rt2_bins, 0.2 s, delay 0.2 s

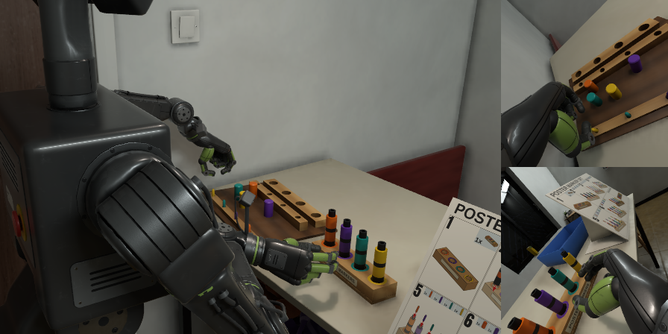R 505 35 844, 96 8 -28, 8 -100 0, 33, tips 15 23 124, 24 70 125, 6 71 125, -10 40 66, -22 39 59. L 519 519 846, 0 0 -100, -100 4 0, 7, tips 17 -31 107, 18 -63 108, 6 -44 74, -10 -40 66, -21 -39 60. Base. Camera -148 -699 1405, 50 79 -36, 85 -53 2

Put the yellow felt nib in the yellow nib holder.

0 128 128 128 128 128 128 168 128 128 128 128 128 128 128 128 128 128 128 128 128 128 128 128 130 118 129 128 131 236 128 128 128 128 128 128 128 128 128 128 128 128 128 128 128 128 128 128
